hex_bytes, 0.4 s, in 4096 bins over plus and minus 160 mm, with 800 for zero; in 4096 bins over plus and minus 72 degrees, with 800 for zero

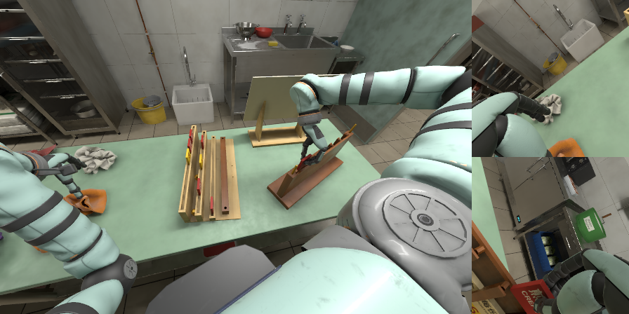R 241 384 317, -18 97 -15, 60 -2 -80, 3, tips 13 31 104, 20 47 105, 5 47 105. L -390 367 216, 0 100 0, 48 0 -88, 81, tips 13 10 103, 18 -89 104, 3 -90 105. Base. Head -29 46. Camera 605, 3 77 64, 100 -4 0

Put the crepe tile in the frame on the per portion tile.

8467FD8F58117F77F8FFF800800800800800800800800800800800800800800800000800800800800800800800800800800800800800800
